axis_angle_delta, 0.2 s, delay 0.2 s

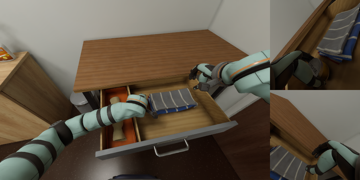R 499 -231 231, 17 0 -99, 99 0 17, 33, tips 12 17 105, 18 62 105, 3 62 105. L 514 -38 32, 7 -2 -100, -98 19 -7, 51, tips 12 -9 105, 18 -72 105, 3 -72 105. Base. Head 0 36. Camera 214 -1 530, 64 0 -77, 0 -100 0

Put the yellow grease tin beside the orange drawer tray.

right position: 0.0 0.0 0.0; gripper: 3.3; thumb: 0.0 0.0 0.0; middle: 0.0 0.1 0.0
left position: 0.0 0.0 -0.3; gripper: 3.7; thumb: 0.1 -1.7 -0.2; index: -0.1 1.2 -0.1; middle: 0.0 0.6 -0.1
base: 0.0 0.0 0.0
